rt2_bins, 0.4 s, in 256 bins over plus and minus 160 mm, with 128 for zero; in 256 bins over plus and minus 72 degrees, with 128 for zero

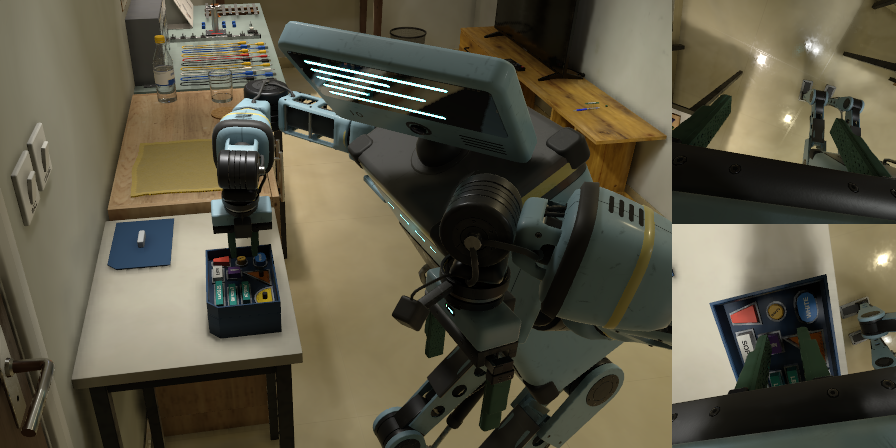R 381 -303 884, -4 -23 -97, -98 21 -1, 30. L 297 361 1095, 0 0 -100, 0 -100 0, 110. Base. Camera 636 839 1641, -32 -80 -52, -93 37 0

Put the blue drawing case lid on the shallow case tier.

0 178 55 128 131 127 128 185 128 128 128 128 128 128 0 128 128 128
